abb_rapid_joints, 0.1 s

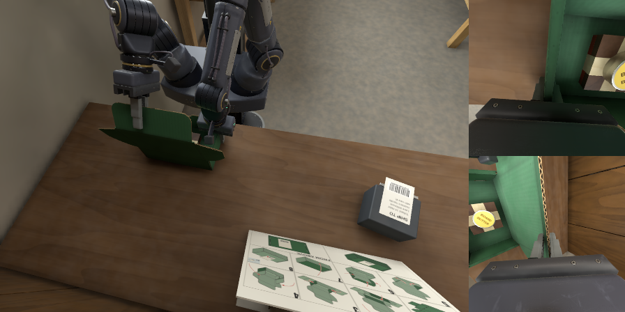R joints -43 17 -5 93 -46 57 -34, 504 -48 1094, 63 -3 -78, 78 -3 63, 11. L joints -57 35 -46 114 8 48 8, 381 100 859, -3 0 -100, -3 -100 0, 9. Torso joints 432. Base. Camera 776 260 1548, -44 -12 -89, -20 98 -4
T_ROB_R: MoveAbsJ [-43.3,17.4,-5.0,93.4,-46.3,56.7,-34.0], vmax, fine, tool0;
T_ROB_R: g_MoveTo 11.3;
T_ROB_L: MoveAbsJ [-57.0,35.2,-45.5,113.7,7.6,47.6,8.5], vmax, fine, tool0;
T_ROB_L: g_MoveTo 9.2;
Set_torso [432.2];
Set_base [0.0,0.0,0.0];

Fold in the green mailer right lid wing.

T_ROB_R: MoveAbsJ [-48.2,14.6,-8.4,104.7,-64.5,47.8,-16.0], vmax, fine, tool0;
T_ROB_R: g_MoveTo 9.7;
T_ROB_L: MoveAbsJ [-56.2,35.9,-44.9,114.5,8.0,46.1,7.7], vmax, fine, tool0;
T_ROB_L: g_MoveTo 0.0;
Set_torso [430.8];
Set_base [0.1,0.0,0.0];
